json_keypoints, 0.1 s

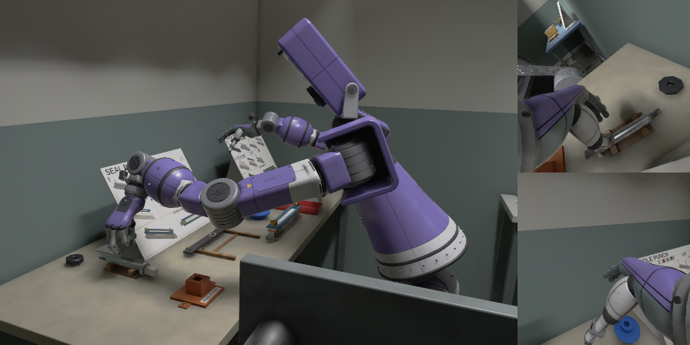R 611 -490 255, 64 28 -71, 60 -76 25, 96, tips 15 -12 123, 24 105 124, 6 106 125, -10 40 66. L 650 241 82, -3 -17 -98, -21 -96 17, 32, tips 15 -24 124, 24 -70 126, 6 -70 125, -10 -40 66. Base. Camera 58 1175 533, 23 -95 -22, -97 -24 2
{"right": {"points": [533.6, -523.3, 341.1, 575.6, -445.9, 241.1, 645.6, -533.9, 269.5], "thumb": [15.0, -12.3, 123.0], "index": [23.7, 105.4, 124.3], "middle": [6.1, 106.3, 125.3], "ring": [-10.2, 40.2, 66.4]}, "left": {"points": [654.6, 261.4, 200.5, 645.1, 216.1, 86.9, 655.9, 265.8, 77.9], "thumb": [15.1, -23.6, 124.2], "index": [23.7, -70.3, 125.6], "middle": [5.8, -70.2, 125.3], "ring": [-9.7, -40.1, 66.4]}, "base": [0.0, 0.0, 0.000]}

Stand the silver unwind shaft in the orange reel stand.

{"right": {"points": [533.4, -523.1, 341.4, 575.4, -445.6, 241.5, 645.4, -533.6, 270.0], "thumb": [14.9, -12.0, 123.1], "index": [23.1, 105.6, 124.3], "middle": [5.9, 106.3, 125.3], "ring": [-10.2, 40.2, 66.3]}, "left": {"points": [654.6, 257.0, 181.3, 644.9, 211.7, 67.6, 655.6, 261.7, 58.6], "thumb": [15.2, -22.7, 124.4], "index": [23.8, -69.8, 125.6], "middle": [5.8, -70.4, 125.4], "ring": [-9.7, -40.1, 66.5]}, "base": [-0.2, -0.2, 0.000]}
